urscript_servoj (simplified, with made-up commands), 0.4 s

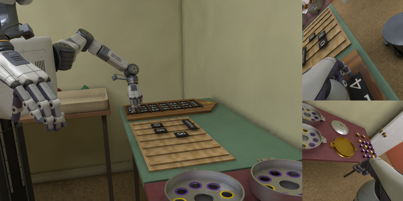R joints 63 66 -30 114 -111 96 -146, 516 -353 323, 0 0 -100, 100 0 0, 96, tips 15 -12 123, 21 106 124, 4 106 125, -13 107 122, -28 104 102. L joints 65 117 -107 86 142 -59 -113, 165 641 37, -7 11 -99, -59 80 13, 38, tips 15 -11 124, 15 -83 126, 6 -44 74, -10 -40 66, -22 -40 58. Torso joints 682. Base. Camera 959 -744 488, -43 87 -25, 90 43 -5
right: servoj([1.0948, 1.1504, -0.5299, 1.9880, -1.9352, 1.6816, -2.5433])
right: rq_move(0)
right: set_thumb([0.015, -0.012, 0.123])
right: set_index([0.021, 0.106, 0.124])
right: set_middle([0.004, 0.106, 0.125])
right: set_ring([-0.013, 0.107, 0.122])
right: set_little([-0.028, 0.104, 0.102])
left: servoj([1.1373, 2.0455, -1.8715, 1.5008, 2.4846, -1.0277, -1.9704])
left: rq_move(155)
left: set_thumb([0.015, -0.011, 0.124])
left: set_index([0.015, -0.083, 0.126])
left: set_middle([0.006, -0.044, 0.074])
left: set_ring([-0.010, -0.040, 0.066])
left: set_little([-0.022, -0.040, 0.058])
set_torso([0.682])
set_base([0.000, 0.000, 0.0000])

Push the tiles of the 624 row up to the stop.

right: servoj([1.0941, 1.1513, -0.5295, 1.9884, -1.9348, 1.6811, -2.5434])
left: servoj([1.1254, 2.0588, -1.8457, 1.5179, 2.4744, -1.0338, -1.9530])
left: rq_move(156)
left: set_index([0.015, -0.082, 0.126])
left: set_ring([-0.010, -0.040, 0.065])
left: set_little([-0.021, -0.039, 0.060])
set_base([0.000, 0.000, 0.0003])
